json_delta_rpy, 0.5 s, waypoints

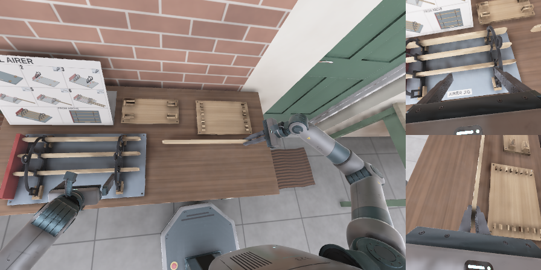R 536 -188 913, 5 53 -85, 100 -8 1, 11. L 427 490 961, 50 -4 -87, -7 -100 0, 128. Base. Camera 279 232 1755, 34 -22 -92, -14 -97 18

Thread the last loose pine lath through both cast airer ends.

{"right": {"position": {"x": -128.9, "y": 66.9, "z": -2.4}, "rotation": {"roll": 0.6, "pitch": 0.4, "yaw": 0.4}, "grip": 0.00}, "left": {"position": {"x": 0.2, "y": 0.0, "z": 0.0}}, "base": {"forward": 0.0, "left": -0.1, "turn_left": 0.0}}
